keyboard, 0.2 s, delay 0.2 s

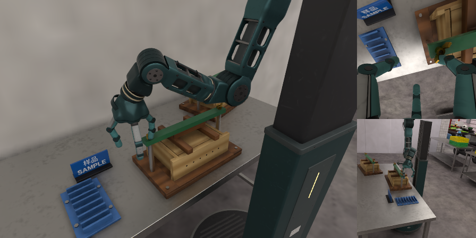R -130 389 522, 2 100 0, 99 -2 -16, 90, tips 0 -51 153, 49 28 152, -45 26 152. Base. Camera 573, -1 51 86, 100 2 0

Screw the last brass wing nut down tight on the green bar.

> a1 w1 x16 index -2 -1 -1
